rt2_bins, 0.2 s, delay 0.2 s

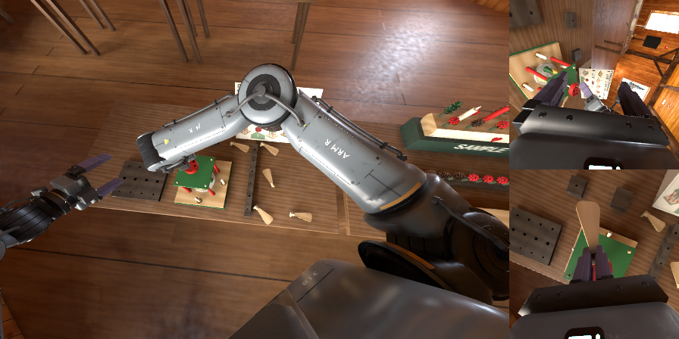R 605 26 254, 45 -9 -89, -17 -98 1, 11. L 624 231 372, 48 -72 -50, 28 -42 87, 94. Base. Head -35 69. Camera 206 -32 873, 30 -21 -93, -57 -82 0

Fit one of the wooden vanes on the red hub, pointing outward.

0 128 128 128 128 128 130 183 128 128 128 128 128 128 1 128 128 128 128 128
